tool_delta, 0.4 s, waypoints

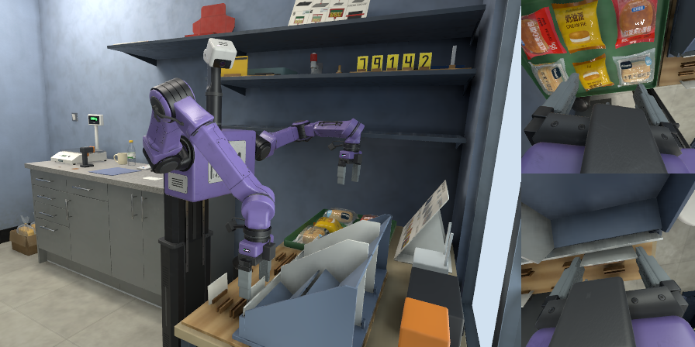R 0 416 750, -1 100 0, -48 0 -88, 89. L 375 247 1317, -1 100 1, -74 0 -67, 94. Base. Camera 1359, 1 17 98, 100 -3 0

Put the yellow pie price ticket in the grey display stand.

R501500511500500500491 L500500500500500500500 B500500500
